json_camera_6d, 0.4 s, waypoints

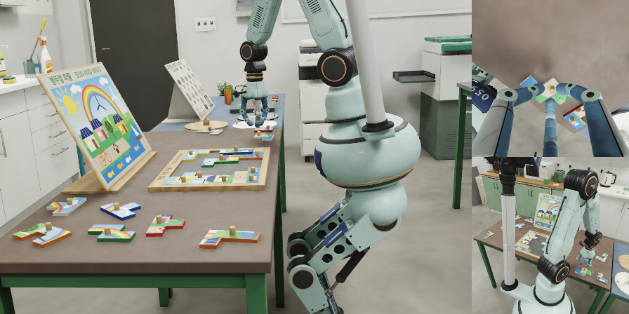R 72 -123 1792, 4 97 25, -16 -24 96, 23, tips 0 -19 146, 16 10 146, -17 10 147. Base. Camera 402, -6 -97 -26
{"arm": {"position": [0.072, -0.123, 1.792], "rotation": [-0.986, 0.079, -0.144, -0.159, -0.240, 0.958], "gripper": 0.023, "thumb": [0.000, -0.019, 0.146], "index": [0.016, 0.010, 0.146], "middle": [-0.017, 0.010, 0.147]}, "base": [0.000, 0.000, 0.000]}

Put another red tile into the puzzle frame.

{"arm": {"position": [0.118, -0.152, 1.901], "rotation": [-0.990, 0.084, -0.111, -0.129, -0.251, 0.959], "gripper": 0.023, "thumb": [0.000, -0.019, 0.146], "index": [0.017, 0.010, 0.146], "middle": [-0.017, 0.010, 0.147]}, "base": [0.000, 0.000, 0.000]}
